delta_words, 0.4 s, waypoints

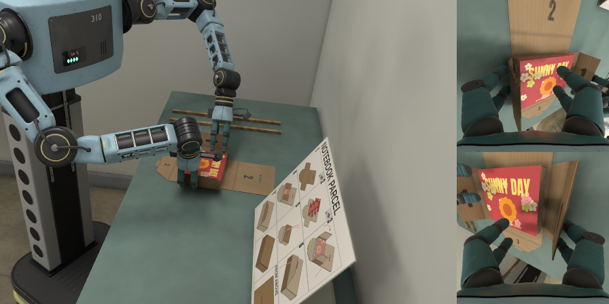R -43 747 1053, 4 86 51, -7 51 -86, 73, tips 19 -44 131, 19 46 131, -19 45 131, -19 -44 131. L 38 748 1192, -4 86 -52, -7 -52 -85, 72, tips 19 44 131, 19 -44 131, -19 -45 131, -19 43 131. Base. Camera 801, 5 54 84, 100 -9 0

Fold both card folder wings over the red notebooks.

R right 2 up 28 away 14 tipnear 1 close 6t500500500i500494500m500499500r500500500 L left 1 up 28 near 13 tipaway 1 close 3t500500500i500502500m500505500r500501500 B499499500
